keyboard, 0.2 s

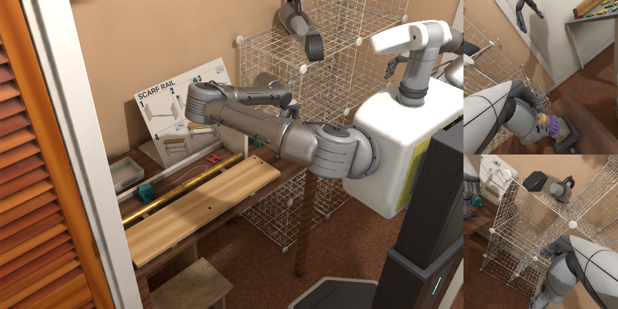R 637 866 1504, 0 100 0, -63 0 77, 104, tips 9 -10 133, 25 112 135, 7 113 135, -11 113 131. L 200 983 1379, -2 100 -1, -78 -2 -63, 19, tips 16 -34 134, 25 -67 135, 7 -70 135, -12 -64 131. Base. Camera 1107, -1 63 78, 100 1 0

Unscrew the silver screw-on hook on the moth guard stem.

R> a1 L> d1 f1 s1 q19 x15 thumb 0 1 1 index 0 -1 1
